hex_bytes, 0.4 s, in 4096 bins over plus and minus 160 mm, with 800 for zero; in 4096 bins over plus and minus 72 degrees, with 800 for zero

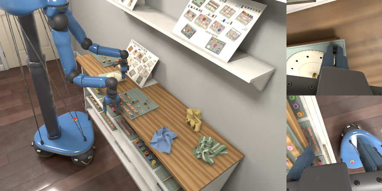R -122 958 1043, 0 100 0, -86 0 -52, 88. L -80 1015 1543, 0 100 0, 19 0 -98, 8. Base. Camera 1862, 6 61 79, 100 -10 0

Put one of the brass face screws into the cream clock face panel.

8008008008008008001058008008008017FF952C16800800800
